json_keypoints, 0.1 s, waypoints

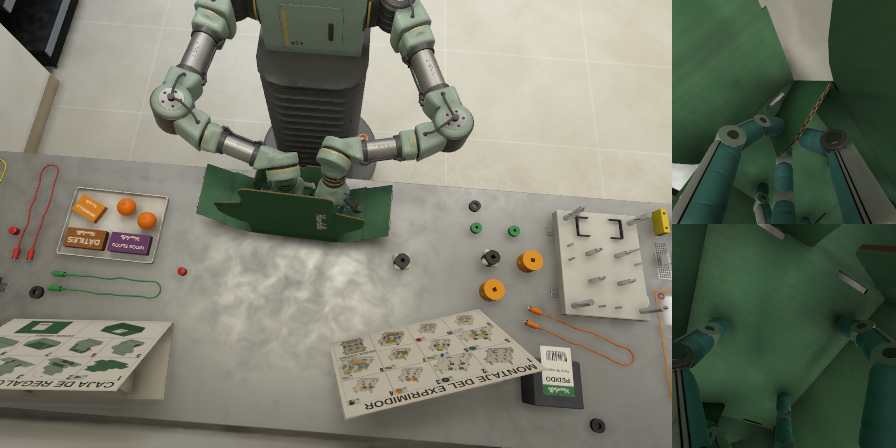R 494 -35 17, -1 0 -100, -100 8 1, 118, tips 0 -68 147, 58 33 146, -58 33 147. L 545 83 46, 35 -3 -93, 92 -18 35, 0, tips 0 6 145, 11 -1 145, -5 -3 146. Base. Camera 912 103 1149, -30 0 -95, -7 100 2
{"right": {"points": [494.7, -35.0, 136.5, 562.8, -40.3, 16.0, 425.1, -29.1, 17.0], "thumb": [0.0, -68.0, 146.5], "index": [57.9, 32.8, 146.3], "middle": [-58.1, 32.9, 146.7]}, "left": {"points": [502.8, 86.5, 158.2, 554.6, 81.4, 49.6, 536.2, 84.9, 42.5], "thumb": [0.0, 5.8, 145.2], "index": [10.6, -1.4, 144.7], "middle": [-5.3, -3.0, 145.6]}, "base": [0.0, 0.0, 0.000]}

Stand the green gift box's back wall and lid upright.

{"right": {"points": [494.0, -35.3, 122.5, 562.1, -41.1, 2.4, 425.6, -28.8, 2.6], "thumb": [0.0, -66.6, 146.6], "index": [55.0, 31.8, 148.4], "middle": [-62.4, 30.3, 146.8]}, "left": {"points": [509.0, 84.7, 134.8, 559.3, 81.5, 25.5, 540.5, 84.6, 18.6], "thumb": [0.0, -5.8, 138.8], "index": [-6.9, 4.2, 136.1], "middle": [9.2, 5.6, 135.5]}, "base": [0.6, 0.0, 0.000]}
